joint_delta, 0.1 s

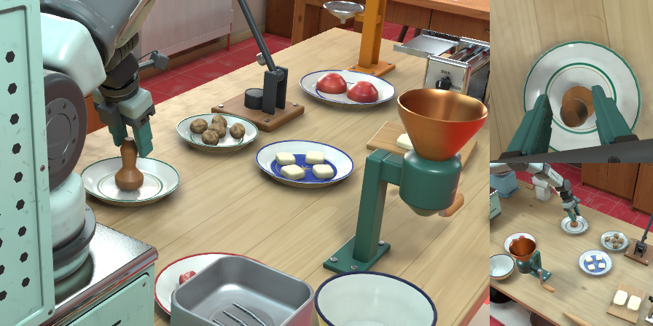R joints 81 62 34 92 99 -33 94, 299 -556 89, 8 -36 -93, -100 0 -9, 46. Camera -564 440 692, 48 -76 -43, -83 -56 6

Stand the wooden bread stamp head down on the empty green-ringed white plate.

R497490495511490504517540
